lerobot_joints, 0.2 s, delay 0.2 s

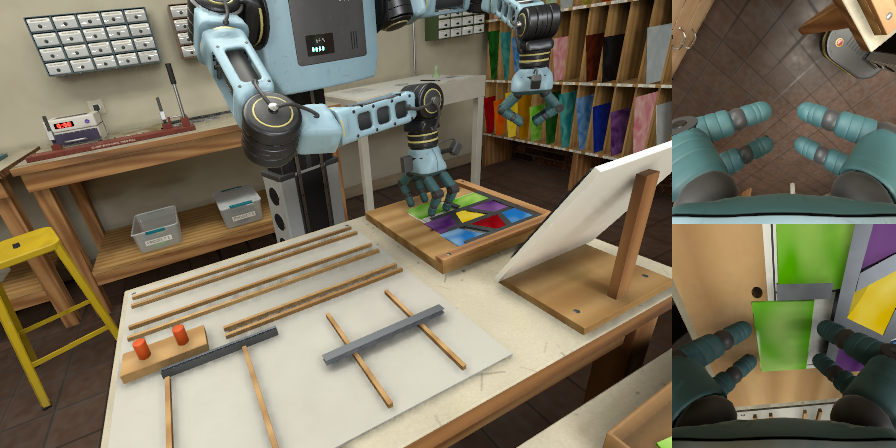R joints 48 14 -84 100 44 -92 98, 350 23 874, 8 -2 -100, 97 -25 8, 56, tips 19 -36 119, 19 37 119, -19 37 119, -19 -36 119. L joints 107 77 -124 118 -95 73 -109, 397 332 979, 0 0 -100, -86 -51 0, 20, tips 19 18 109, 19 -18 109, -19 -18 109, -19 18 109. Torso joints 795. Base. Camera 818 -554 1211, -74 52 -43, 62 77 -13
{"right_j1.pos": 47.6, "right_j2.pos": 13.9, "right_j3.pos": -83.8, "right_j4.pos": 100.3, "right_j5.pos": 43.9, "right_j6.pos": -92.5, "right_j7.pos": 97.6, "right_grip.pos": 50, "right_thumb_x.pos": 18.6, "right_thumb_y.pos": -35.5, "right_thumb_z.pos": 118.8, "right_index_x.pos": 18.6, "right_index_y.pos": 36.7, "right_index_z.pos": 119.4, "right_middle_x.pos": -18.6, "right_middle_y.pos": 36.7, "right_middle_z.pos": 119.4, "right_ring_x.pos": -18.6, "right_ring_y.pos": -35.8, "right_ring_z.pos": 118.6, "left_j1.pos": 106.7, "left_j2.pos": 77.0, "left_j3.pos": -123.7, "left_j4.pos": 117.8, "left_j5.pos": -94.8, "left_j6.pos": 72.8, "left_j7.pos": -109.1, "left_grip.pos": 18, "left_thumb_x.pos": 18.5, "left_thumb_y.pos": 18.1, "left_thumb_z.pos": 108.8, "left_index_x.pos": 18.6, "left_index_y.pos": -17.9, "left_index_z.pos": 109.0, "left_middle_x.pos": -18.6, "left_middle_y.pos": -17.7, "left_middle_z.pos": 108.8, "left_ring_x.pos": -18.6, "left_ring_y.pos": 17.5, "left_ring_z.pos": 108.7, "t1.pos": 794.9, "forward.pos": 0.0, "left.pos": 0.0, "turn_left.pos": 0.0}

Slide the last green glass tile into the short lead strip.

{"right_j1.pos": 49.0, "right_j2.pos": 13.3, "right_j3.pos": -84.4, "right_j4.pos": 99.0, "right_j5.pos": 40.9, "right_j6.pos": -92.1, "right_j7.pos": 97.3, "right_grip.pos": 51, "right_thumb_x.pos": 18.6, "right_thumb_y.pos": -37.3, "right_thumb_z.pos": 119.3, "right_index_x.pos": 18.6, "right_index_y.pos": 36.4, "right_index_z.pos": 119.0, "right_middle_x.pos": -18.6, "right_middle_y.pos": 36.5, "right_middle_z.pos": 119.0, "right_ring_x.pos": -18.6, "right_ring_y.pos": -36.5, "right_ring_z.pos": 119.0, "left_j1.pos": 106.7, "left_j2.pos": 76.9, "left_j3.pos": -123.7, "left_j4.pos": 117.6, "left_j5.pos": -94.8, "left_j6.pos": 72.8, "left_j7.pos": -109.1, "left_grip.pos": 18, "left_thumb_x.pos": 18.5, "left_thumb_y.pos": 18.0, "left_thumb_z.pos": 108.8, "left_index_x.pos": 18.6, "left_index_y.pos": -18.0, "left_index_z.pos": 108.9, "left_middle_x.pos": -18.6, "left_middle_y.pos": -17.7, "left_middle_z.pos": 108.7, "left_ring_x.pos": -18.6, "left_ring_y.pos": 17.6, "left_ring_z.pos": 108.6, "t1.pos": 794.9, "forward.pos": 0.0, "left.pos": 0.0, "turn_left.pos": 0.0}
